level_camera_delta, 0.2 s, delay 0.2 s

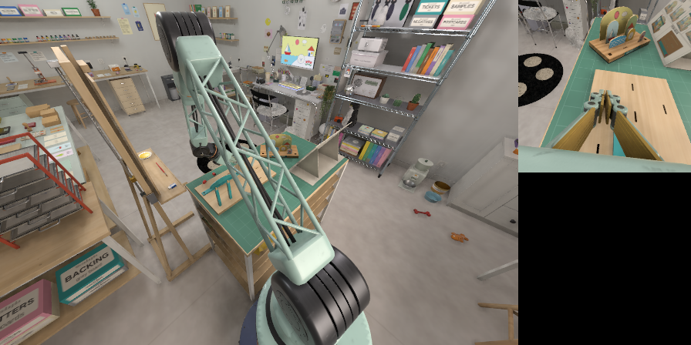R -122 716 890, 51 70 49, 70 0 -72, 3. Camera 770, 0 67 74, 100 0 0

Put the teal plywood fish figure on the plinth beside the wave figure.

R513465508490485502497
